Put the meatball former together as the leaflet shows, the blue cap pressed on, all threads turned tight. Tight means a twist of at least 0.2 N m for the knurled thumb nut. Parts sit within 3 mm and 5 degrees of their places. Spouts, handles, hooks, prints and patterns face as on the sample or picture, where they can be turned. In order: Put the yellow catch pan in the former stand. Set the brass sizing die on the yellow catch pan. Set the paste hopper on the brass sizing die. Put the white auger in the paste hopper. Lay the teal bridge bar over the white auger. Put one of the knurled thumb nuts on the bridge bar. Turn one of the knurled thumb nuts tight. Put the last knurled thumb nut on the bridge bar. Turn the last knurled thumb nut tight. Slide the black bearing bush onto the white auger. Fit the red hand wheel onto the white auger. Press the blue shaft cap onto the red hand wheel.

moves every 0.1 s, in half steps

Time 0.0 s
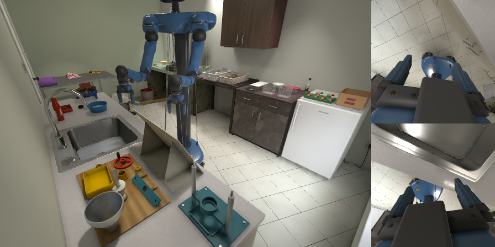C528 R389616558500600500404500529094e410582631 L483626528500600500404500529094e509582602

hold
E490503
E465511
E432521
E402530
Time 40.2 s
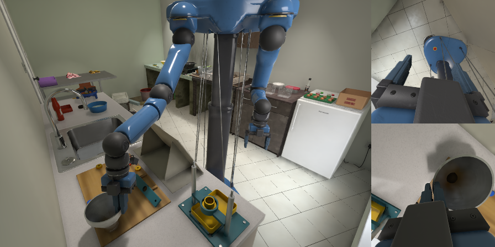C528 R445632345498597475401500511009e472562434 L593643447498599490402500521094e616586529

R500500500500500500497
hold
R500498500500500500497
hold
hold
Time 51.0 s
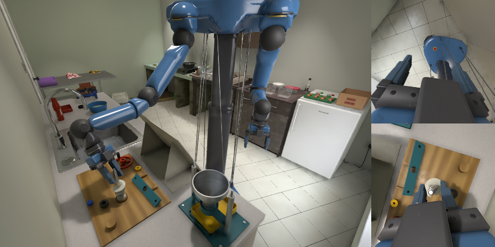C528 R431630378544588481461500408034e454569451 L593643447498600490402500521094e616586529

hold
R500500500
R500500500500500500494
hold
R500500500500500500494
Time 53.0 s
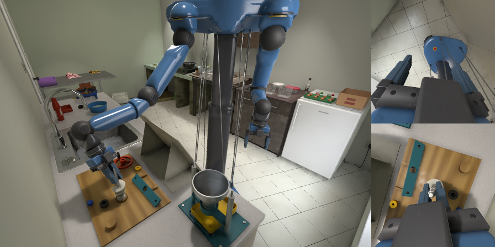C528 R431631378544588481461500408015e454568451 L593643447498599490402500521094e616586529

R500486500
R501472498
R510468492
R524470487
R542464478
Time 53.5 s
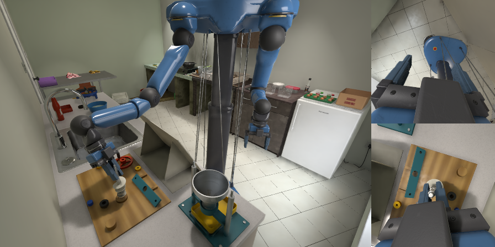C528 R434624376544588481461500408015e456570451 L592642447498600490402500521094e616586529

R558454470
R568446462502498501500
R574442457
R577438454
R576438455
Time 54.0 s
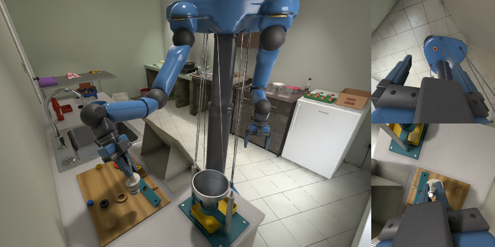C528 R454608364543588482462500408015e464570445 L593643447498600490402500521094e616586529

R574436457
R573434459500502500500
R573434459
R575436463
R582442470500502500500
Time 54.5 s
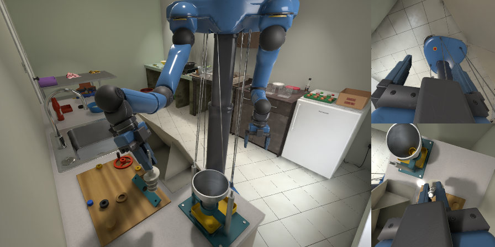C528 R472592354543589482461500408015e473564436 L593643447498600490402500521094e616586529

R588448479
R596458489
R600468500
R604478509500498497500
R603486514500496497500
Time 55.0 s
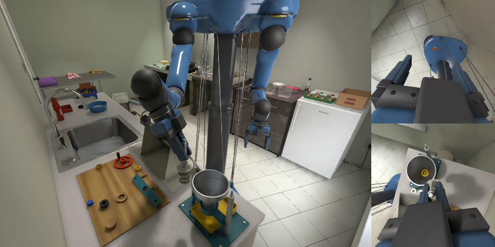C528 R502581352543588482461500408015e486565434 L593643447498600490402500521094e616586529

R596494516
R583496517500498497500
R563500515500498497500
R542504510
R521510505500498500500
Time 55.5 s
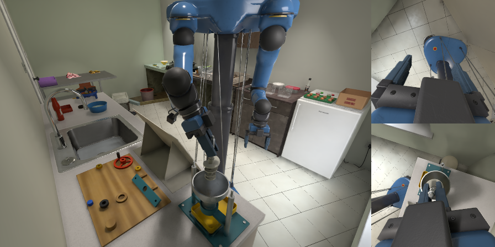C528 R520581356544588482462500408015e495569436 L593643447498599490402500521094e616586529

R504514501
R500510500
R499504502
hold
hold
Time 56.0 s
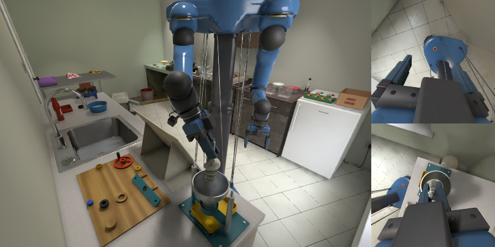C528 R520584356544588482463500407015e496570437 L593643447498600490402500521094e616586529

R500498500
hold
R500506500
R500520500
R502534501500502500500
R500546503500504500500
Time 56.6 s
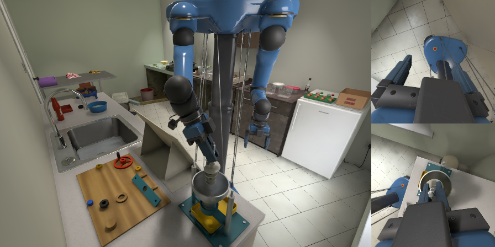C528 R520588356544588482462500407015e496571438 L593643447498600490402500521094e616586529

R500550503500504500500
R500548500
R500548500
R500546500
R499542502
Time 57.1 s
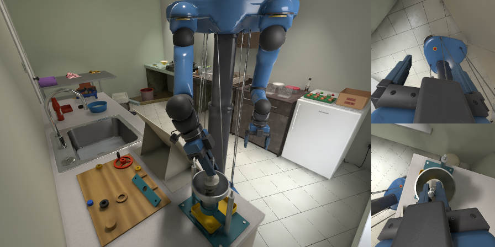C528 R520602356544588481461500408015e496576442 L593643447498599490402500521094e616586529

R499536502
R500526500
R500518500
R502516501
R500516500
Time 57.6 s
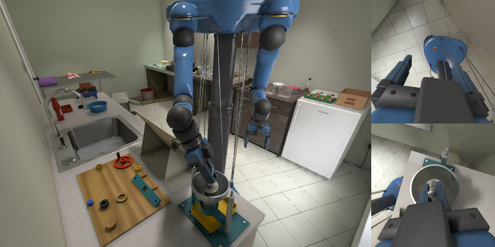C528 R520609356544588481460500408015e496577444 L593643447498599490402500521094e616586529

R499512502
R499504502
hold
hold
R500500500500500500512
hold
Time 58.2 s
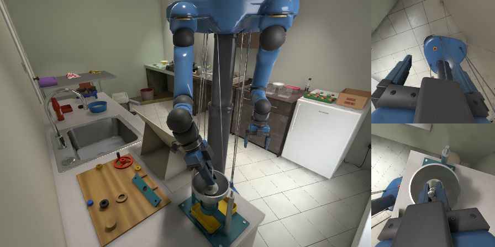C528 R520611356544588481460500408015e496578445 L593643447498599490402500521094e616586529

hold
hold
hold
hold
R496484502
R490468503
